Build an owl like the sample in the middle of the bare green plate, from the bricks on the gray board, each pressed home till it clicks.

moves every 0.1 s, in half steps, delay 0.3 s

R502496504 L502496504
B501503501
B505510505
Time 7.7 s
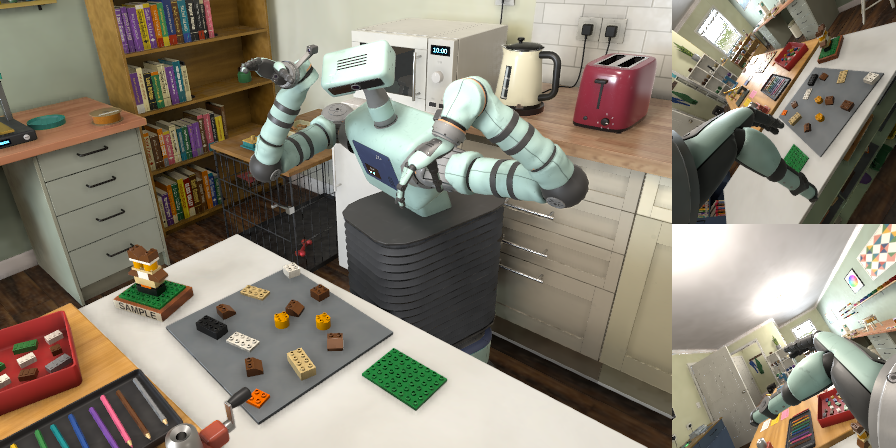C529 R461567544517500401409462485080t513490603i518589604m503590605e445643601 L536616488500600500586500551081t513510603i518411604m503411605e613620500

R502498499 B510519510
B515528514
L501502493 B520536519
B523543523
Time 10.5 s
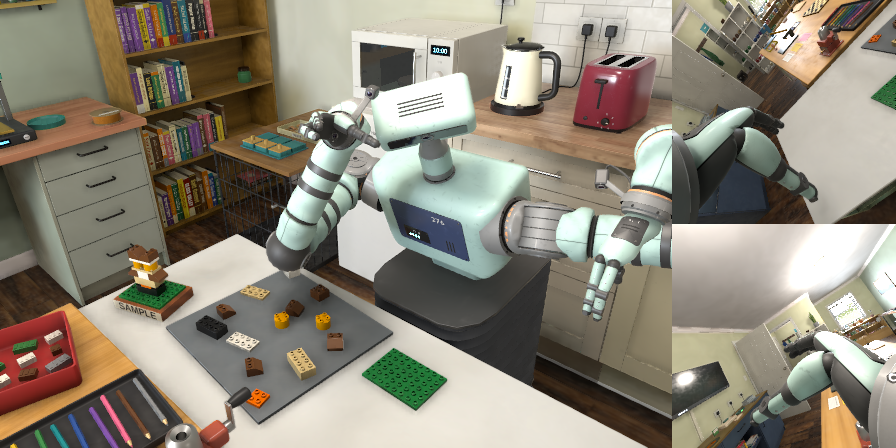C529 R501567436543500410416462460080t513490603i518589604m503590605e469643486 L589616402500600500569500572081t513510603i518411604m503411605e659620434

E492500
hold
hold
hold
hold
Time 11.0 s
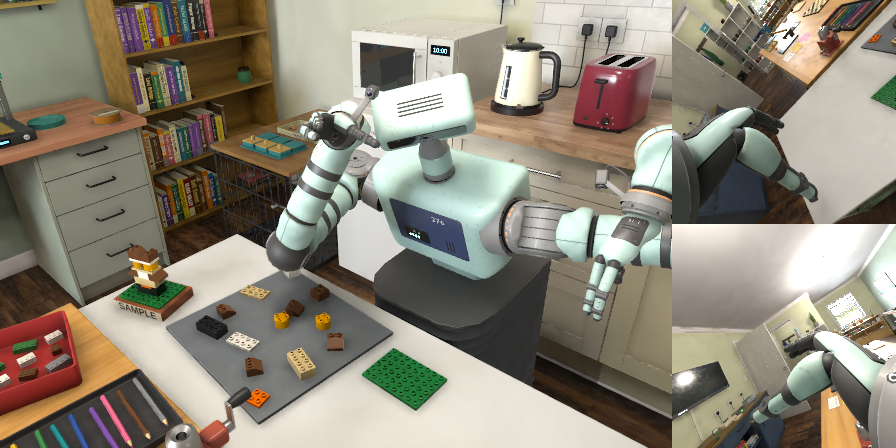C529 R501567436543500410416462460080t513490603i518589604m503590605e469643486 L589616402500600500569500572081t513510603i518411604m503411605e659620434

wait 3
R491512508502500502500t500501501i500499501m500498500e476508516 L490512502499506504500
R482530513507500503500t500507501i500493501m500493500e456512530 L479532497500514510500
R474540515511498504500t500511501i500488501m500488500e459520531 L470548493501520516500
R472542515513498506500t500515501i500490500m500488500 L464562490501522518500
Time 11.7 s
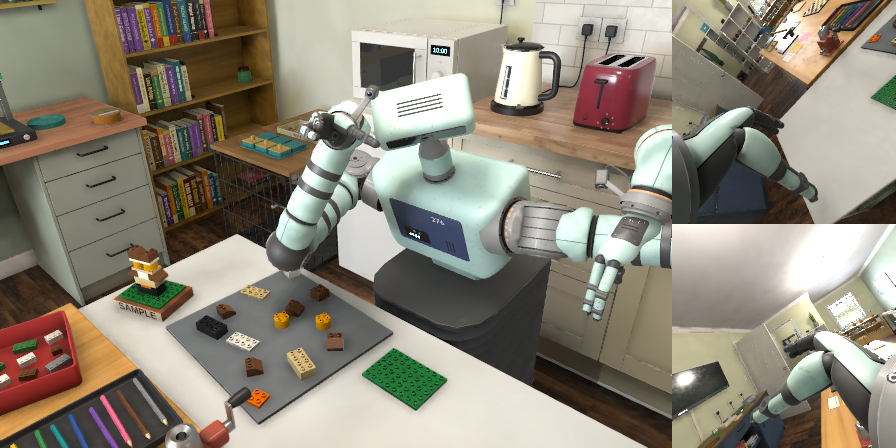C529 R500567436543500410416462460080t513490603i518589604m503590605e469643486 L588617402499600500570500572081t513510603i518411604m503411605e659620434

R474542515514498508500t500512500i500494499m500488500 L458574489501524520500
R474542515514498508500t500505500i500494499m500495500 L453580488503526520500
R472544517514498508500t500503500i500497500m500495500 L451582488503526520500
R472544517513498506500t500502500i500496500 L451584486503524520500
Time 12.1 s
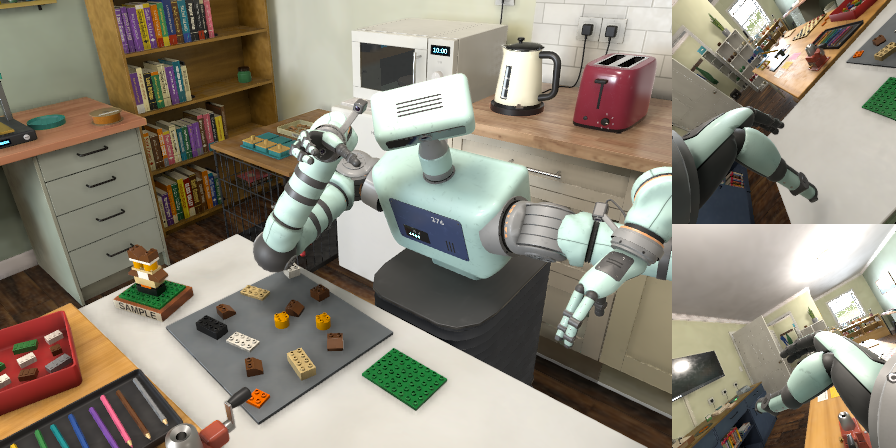C529 R496576438543508410418462457065t513500605i518577606m503579605e461647492 L582627400490599502578507562081t513510603i518411604m503411605e660629434

R472544515513498506500t500509500 L451584486505526517500
R474544515514498508500t500501500i500499500 L453582486505526517500
R472542515514498508500t500507500i500495500m500497500 L457574487505524517500e472556480
R472542515515498506500t500497500i500500499m500500499 L462564490505522515500e470552481
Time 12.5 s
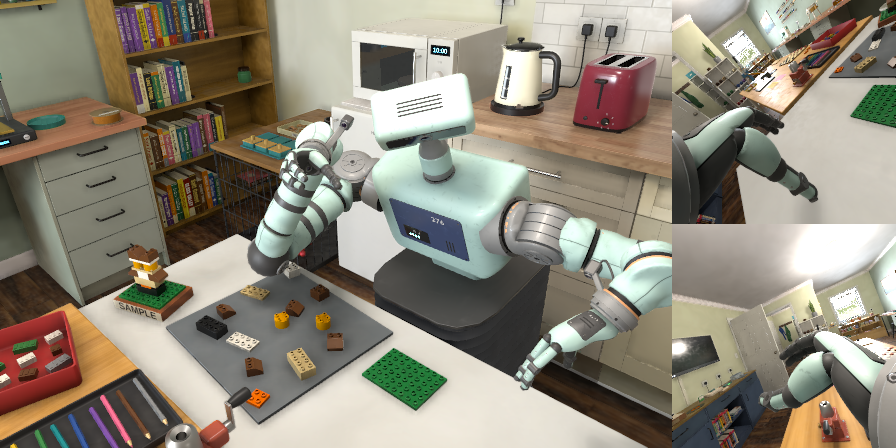C529 R489588441544520413421463451051t513507605i518572606m503571605e457653498 L569649396475596509588519544081t513510603i518411604m503410605e659642434

R474544515515498506500i500501500m500501500 L472546493504516510500e475538484
R474542517513498506500 L483528497503508506500e482522489
R476540516511498506500i500501500 L492514499
R480532512509500505500 L496504501
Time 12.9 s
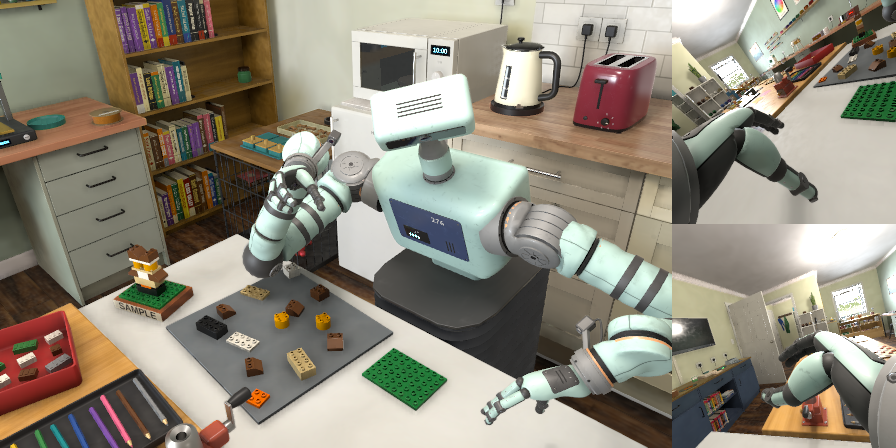C529 R483599444544532416424464446045t513511605i518569605m504570605e452659506 L560665393466592519592528529081t513510603i518411604m503410605e654654430

R487518508505500503500 L498500502
R497504505 L500498502
hold
hold
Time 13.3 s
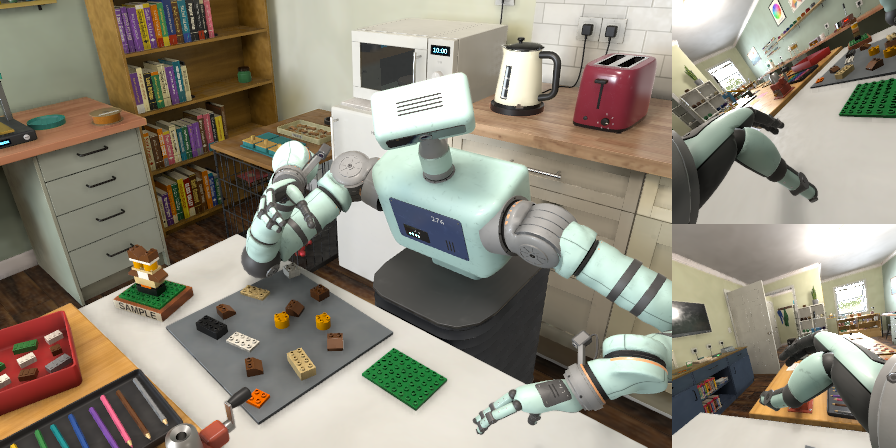C529 R478607446543540419425466443050t513508605i518571605m503571605e450665513 L558668393465591520592529527081t513510603i518411604m503410605e651657429

hold
L500496502500502500500
R501494504
R501492506
hold
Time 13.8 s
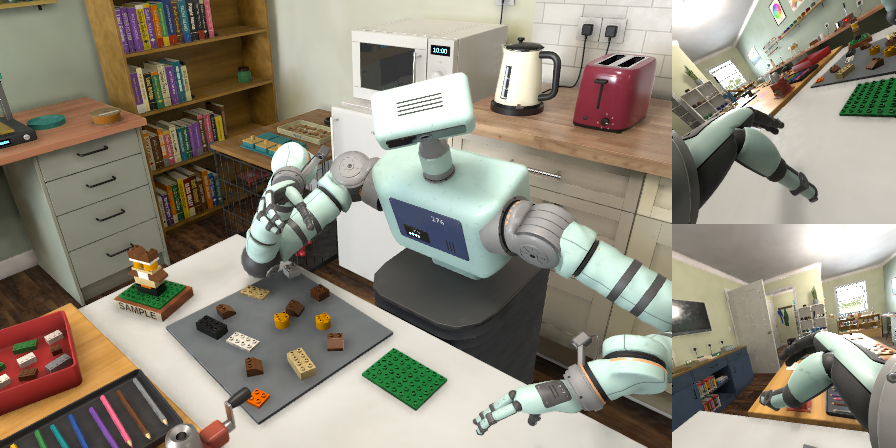C529 R478608446543540419426465443050t513508605i518571605m503571605e449665514 L558668393465591520592529527081t513510603i518411604m503410605e651657429

hold
hold
R501494504e495496505 L501492504
R503480506e485476521 L501480504498500502500e502480500
R503464508498500500500e486454537 L501464504e506458501
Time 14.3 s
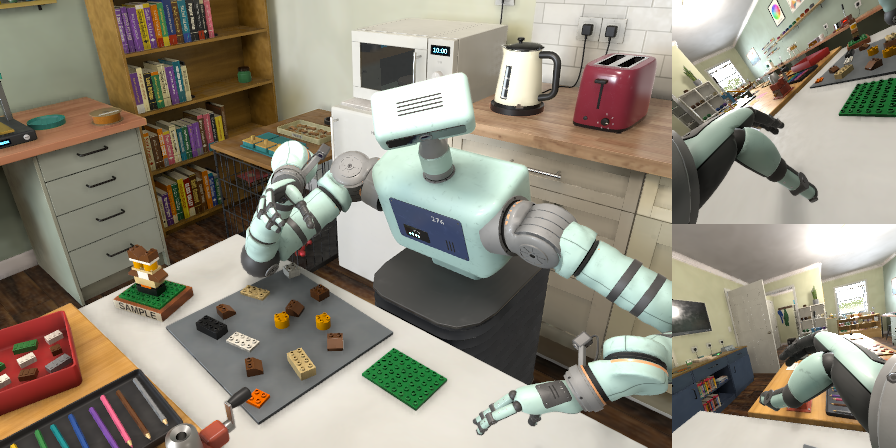C529 R478607446543540419426465443050t513508605i518571605m503571605e449665514 L558668393465591521592529526081t513510603i518411604m503410605e651657429

R504450510498500502500e492440546 L503450506e504442499
R504444510e497434543 L503444506498500500500e504436497
R501446506e502438538 L503444504e502436498
R500452500e505446534 L500452502e502440498
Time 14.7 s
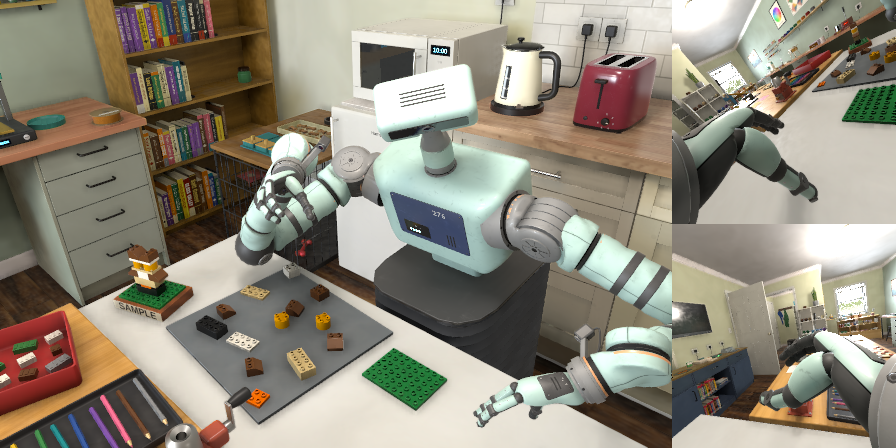C529 R478602447543540419426465443050t513508605i518571605m503571605e446658518 L558663393464591520592530526081t513510603i518411604m503410605e652653429

R498458500e509452531 L498458500e500446498
R498458502e510454529 L498456500e500448498
R498458502e510454527 L500456502e500448498
R498460502e512456525 L501460504e498452500
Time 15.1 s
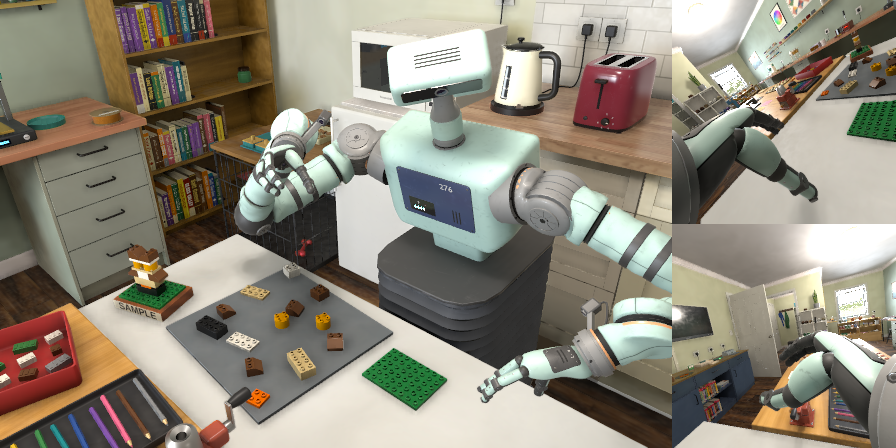C529 R479590447543540419426464443050t513508605i518571605m503571605e446643526 L558651393464591520591531526081t513510603i518411604m503410605e654639429

R498462502e512458525 L500460502e498454498
R498462500e511456523 L500460502e498452498
R498466500e511458523 L500466502502500498500e496454499
R496478501502500498500e512466525 L500476502e494462501
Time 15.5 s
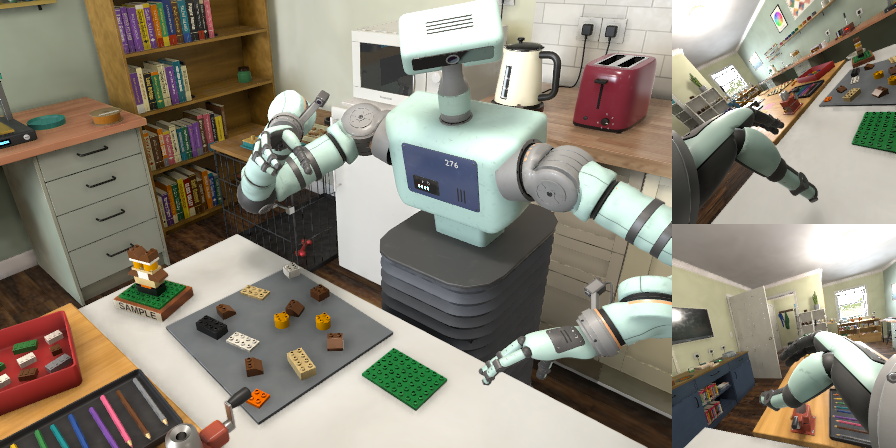C529 R478581447543540419426464443050t513508605i518571605m503571605e448632532 L558643393464591520592531526081t513510603i518411604m503410605e654627430

R496490501e506480517 L498488502e496480499
Re501496506
R498500500 L498498500
hold
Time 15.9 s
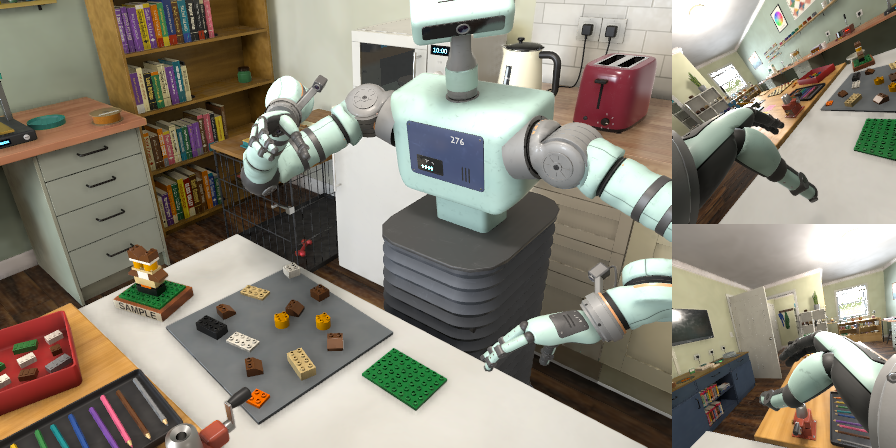C529 R478576447543540419426465443050t513508605i518571605m503571605e451623537 L558637393465591520592530526081t513510603i518411604m503410605e653617430

hold
E499501
E488504
E464511
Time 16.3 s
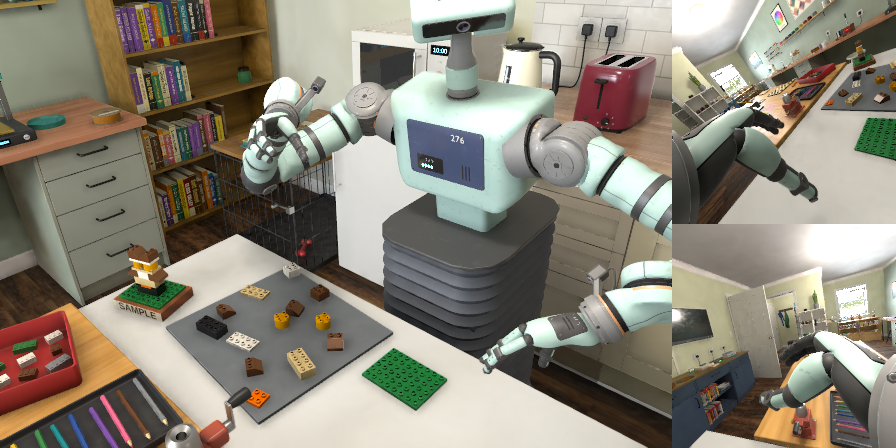C529 R477576446544540420426466443050t513508605i518571605m503571605e451623538 L557638392465591521592530526081t513510603i518411604m503410605e653617430

E431521
E399531
E377538
E368541
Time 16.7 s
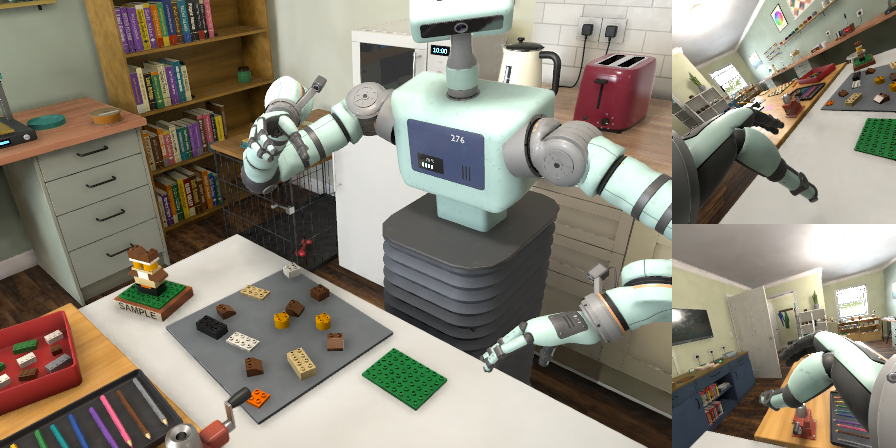C529 R478576446543540419426466443050t513508605i518571605m503571605e451622538 L558637393465591520592530526081t513510603i518411604m503410605e653617430

E375539
E395532
E428522
hold
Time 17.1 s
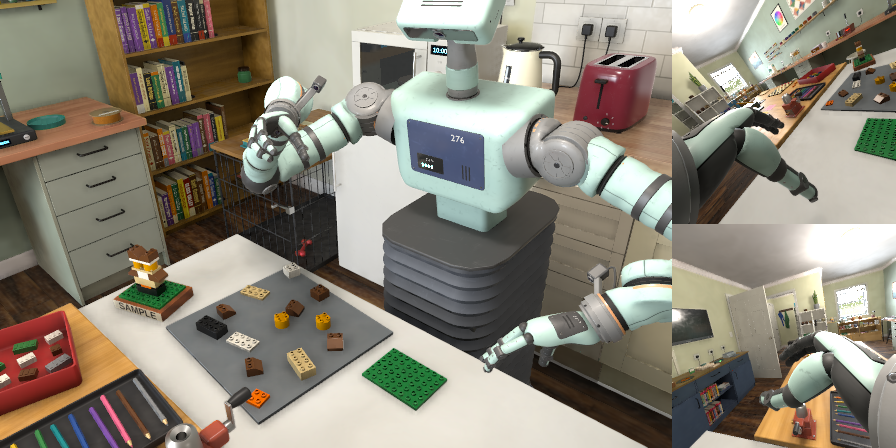C529 R478576446543540419426466443050t513508605i518571605m503571605e451622538 L558637393465591520592530526081t513510603i518411604m503410605e653617430

hold
hold
hold
hold
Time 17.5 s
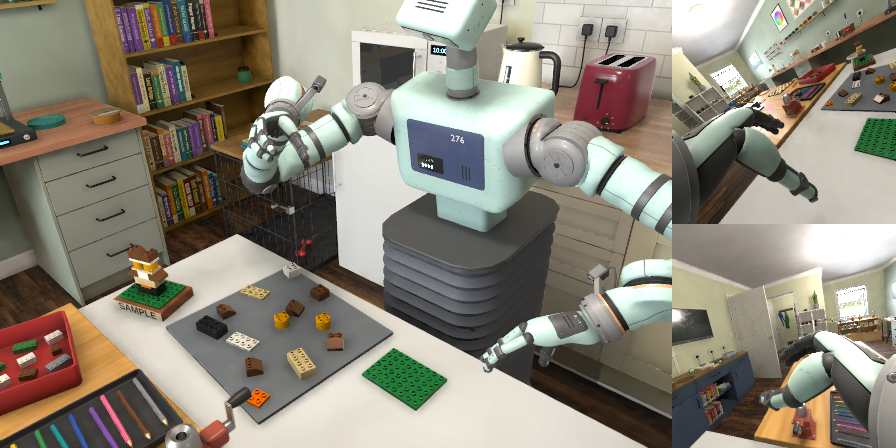C529 R478576446543540419426466443050t513508605i518571605m503571605e451622538 L558637393465591520592530526081t513510603i518411604m503410605e653617430

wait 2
R491512508505500503500
R480530514510498506500
R469546519517498507500
R460558521520498509500
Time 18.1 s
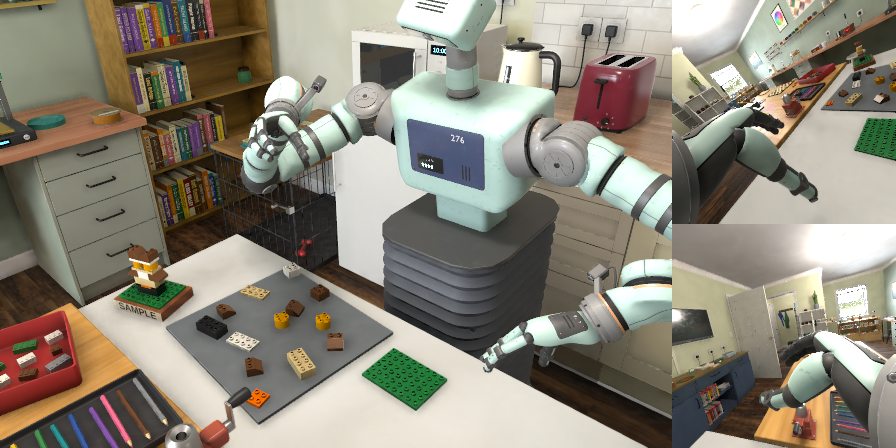C529 R478576446543540419426466443050t513508605i518571605m503571605e451622538 L558637393465591520592530526081t513510603i518411604m503410605e653617430

R456570525521498512500
R452578528521498512500
R452578528522498510500
R453578526522496510500
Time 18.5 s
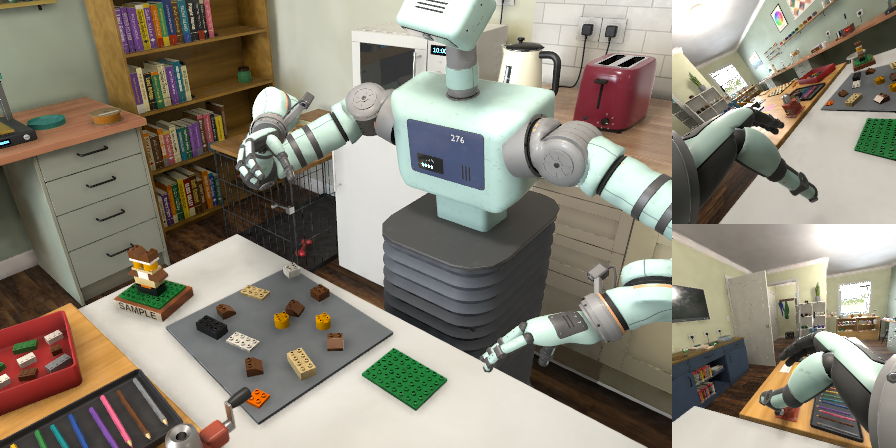C529 R470589450541554427429469437050t513508605i518571605m503571605e449623547 L558637393465591520592530526081t513510603i518411604m503410605e653617430

R453580526522496510500
R451580525522498510500 L501496503
R451580525521498512500
R453578526521498512500e506512526
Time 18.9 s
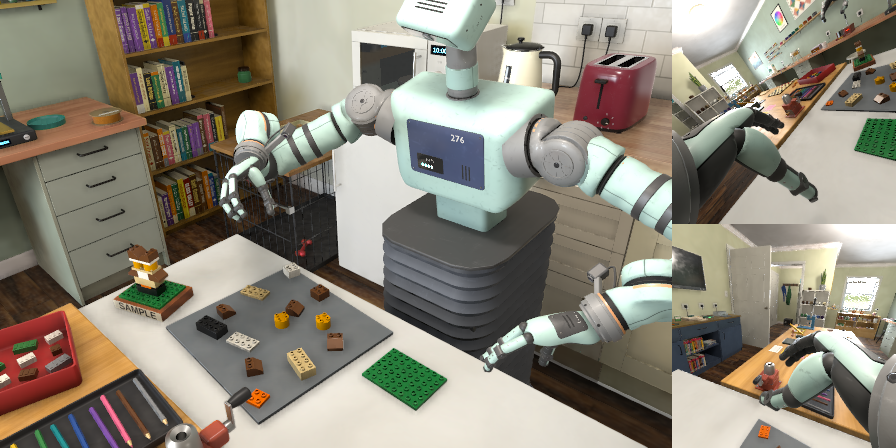C529 R460605455538567436432473431050t513508605i518571605m503571605e448626559 L558637393465591520592530526081t513510603i518411604m503410605e653617430

R453580526522498510500e507512520
R452582523522498510500e506510517
R452580523521498512500e506508513
R454580524523498513500
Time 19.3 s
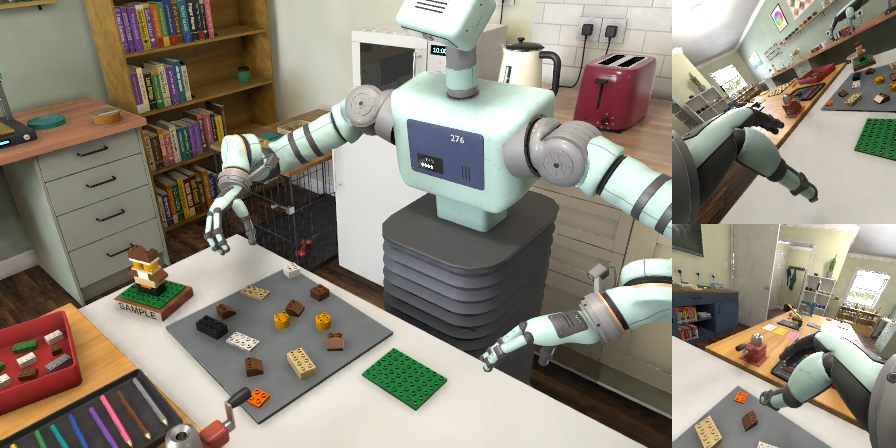C529 R448627462533580450436480426050t513508605i518571605m503571605e449629568 L558637393465591520592530526081t513510603i518411604m503410605e653617430

R454580524523498513500
R454582524521498512500
R457582524522498510500
R458580522522498510500
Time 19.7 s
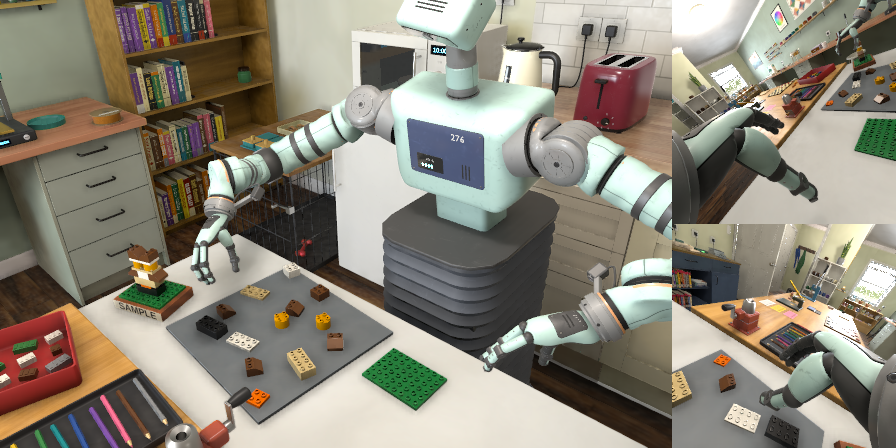C529 R437646467527590465439488422050t513508605i518571605m503571605e450631571 L558637393465591520592530526081t513510603i518411604m503410605e653617430

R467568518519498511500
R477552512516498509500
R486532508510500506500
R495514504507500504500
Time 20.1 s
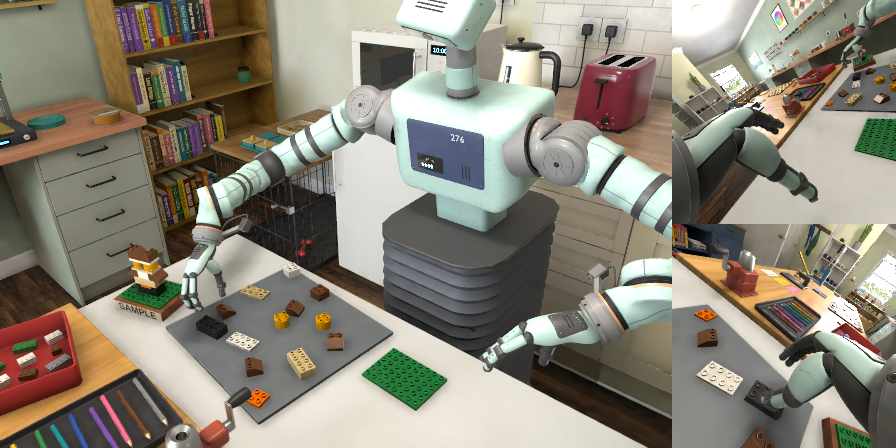C529 R427665472520596481441496419050t513508605i518571605m503571605e451633571 L558637393465591520592530526081t513510603i518411604m503410605e653617430

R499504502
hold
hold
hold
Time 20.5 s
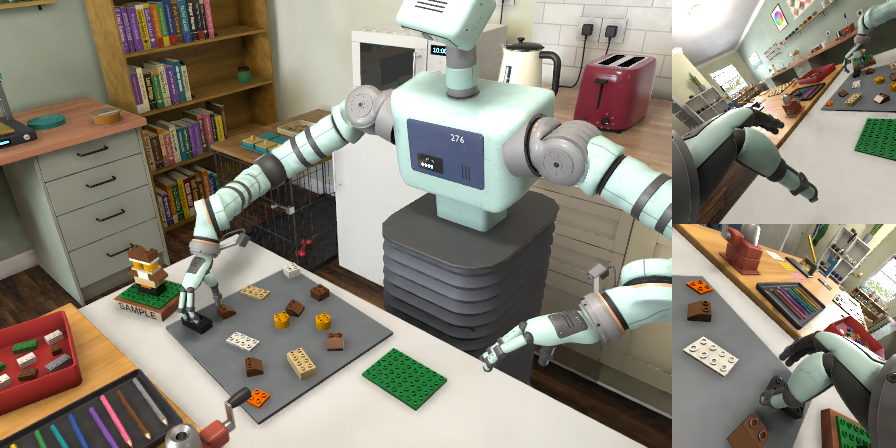C529 R424672474516598488442500418050t513508605i518571605m503571605e452634569 L558637393465591520592530526081t513510603i518411604m503410605e653617430

hold
hold
R502496501
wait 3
R488496509
R475494516
R470494520499502502500
R470494520
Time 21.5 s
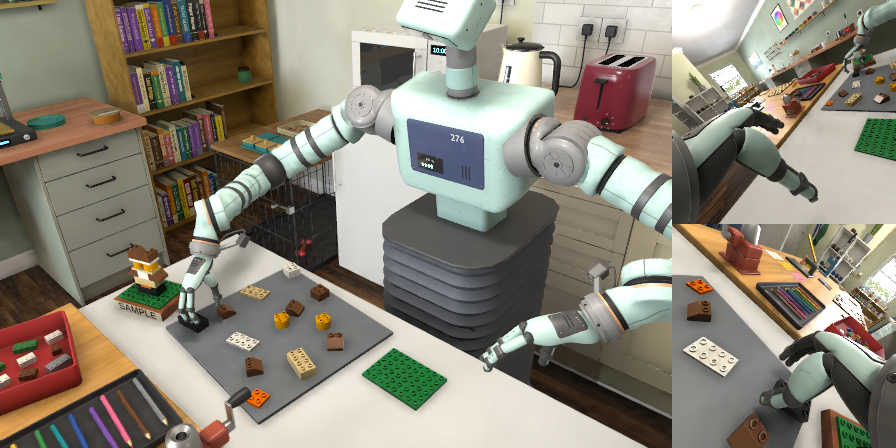C529 R424672474516598488442500418050t513508605i518571605m503571605e452634569 L558637393465591520592530526081t513510603i518411604m503410605e653617430

R469496519
R470498517
R479502513
R488504509
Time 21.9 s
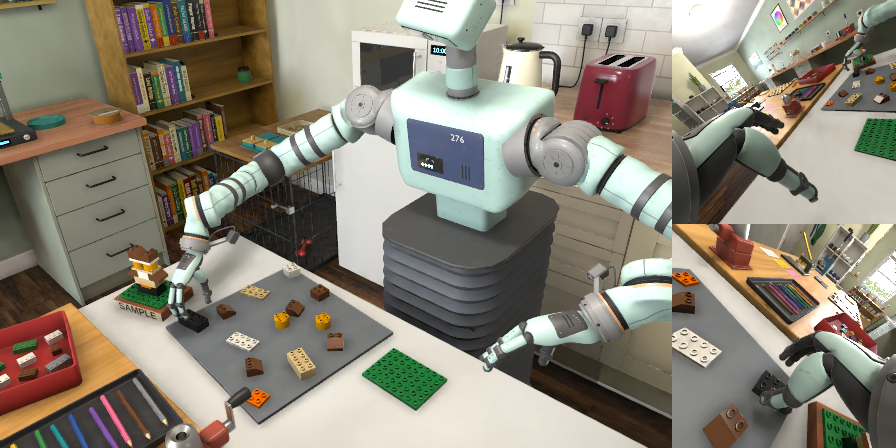C529 R417671477516598488441499419050t513508605i518571605m503571605e451632571 L558637393465591520592530526081t513510603i518411604m503410605e653617430

hold
R501498503
hold
hold
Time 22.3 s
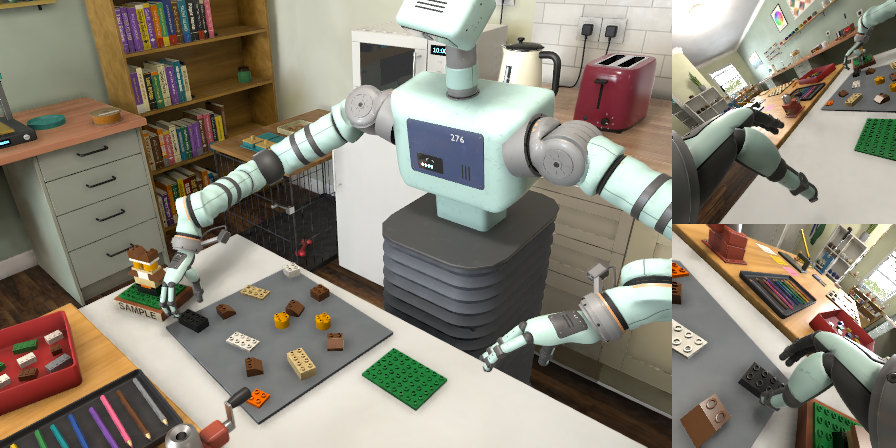C529 R413672480516598488441499419050t513508605i518571605m503571605e451631571 L558637393465591520592530526081t513510603i518411604m503410605e653617430

R504518500t500502500i500497500m500497500
R508538498500502500500t500505500i500495500m500495500
R505536498i500495500m500495500
R502522501t500504500i500495500m500495500
R502508504t500504500i500495500m500495500
